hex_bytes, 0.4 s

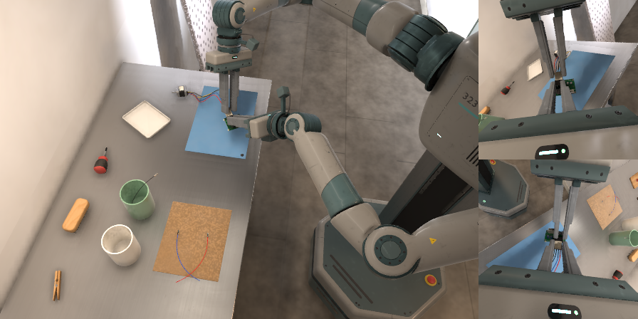R -27 835 734, -1 88 -47, -78 -30 -55, 20. L -12 850 700, -65 54 54, 75 34 57, 13. Camera 1851, 0 83 55, 100 0 0

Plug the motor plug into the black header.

81F80482A800800800FFF800800800800800800FFF
